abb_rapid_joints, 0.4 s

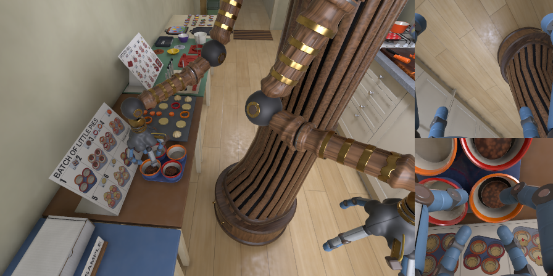R joints -10 18 -14 67 4 -84 8, 637 -46 89, 0 0 -100, 97 25 0, 69, tips 0 -44 179, 45 0 179, 0 44 178, -43 1 178. L joints -23 26 128 120 -20 -103 53, 110 590 222, 0 0 -100, 97 -25 0, 195, tips 0 110 179, 110 0 179, 0 -110 179, -110 0 179. Torso joints 707. Base. Camera 580 623 841, -23 -66 -72, -94 34 -1
T_ROB_R: MoveAbsJ [-9.8,18.4,-13.7,66.9,4.3,-84.3,8.0], vmax, fine, tool0;
T_ROB_R: g_MoveTo 69.1;
T_ROB_R: Set_thumb [0.0,-44.4,179.0];
T_ROB_R: Set_index [44.5,-0.5,178.5];
T_ROB_R: Set_middle [0.3,44.3,178.4];
T_ROB_R: Set_ring [-43.3,0.5,178.3];
T_ROB_L: MoveAbsJ [-23.0,25.8,128.0,120.5,-20.3,-103.1,52.7], vmax, fine, tool0;
T_ROB_L: g_MoveTo 195.4;
T_ROB_L: Set_thumb [0.0,109.7,178.9];
T_ROB_L: Set_index [109.8,0.0,178.8];
T_ROB_L: Set_middle [0.0,-109.8,178.8];
T_ROB_L: Set_ring [-109.8,0.0,178.8];
Set_torso [707.0];
Set_base [0.0,0.0,0.0];

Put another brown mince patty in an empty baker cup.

T_ROB_R: MoveAbsJ [-2.8,11.8,-11.1,75.7,2.1,-87.2,0.9], vmax, fine, tool0;
T_ROB_R: g_MoveTo 70.2;
T_ROB_R: Set_thumb [0.0,-45.0,178.9];
T_ROB_R: Set_index [44.1,-0.5,179.3];
T_ROB_R: Set_middle [0.3,45.1,178.4];
T_ROB_R: Set_ring [-44.8,-0.3,179.2];
T_ROB_L: MoveAbsJ [-23.0,25.8,127.9,120.4,-20.3,-103.1,52.8], vmax, fine, tool0;
